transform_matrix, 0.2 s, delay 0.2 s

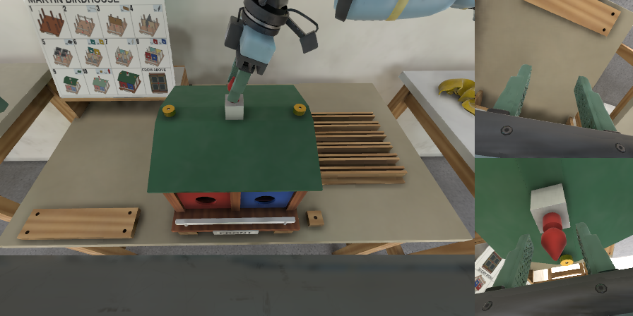R 529 7 1062, 0 35 -94, -100 -1 -1, 50. L 425 411 1104, 0 0 -100, -16 99 0, 50. Base. Head 0 56. Camera 179 0 1316, 57 0 -82, 0 -100 0
right matrix: 0.012 -1.000 0.002 0.529 -0.938 -0.011 0.348 0.007 -0.348 -0.006 -0.938 1.062; gripper: 0.050
left matrix: -0.987 -0.160 -0.003 0.425 -0.160 0.987 0.003 0.411 0.003 0.003 -1.000 1.104; gripper: 0.050
base: 0.000 0.000 0.000
head: -0.002 0.970

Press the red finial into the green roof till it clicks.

right matrix: 0.012 -1.000 0.002 0.525 -0.937 -0.011 0.348 -0.032 -0.348 -0.006 -0.937 1.112
left matrix: -0.987 -0.160 -0.003 0.424 -0.160 0.987 0.003 0.411 0.003 0.003 -1.000 1.104
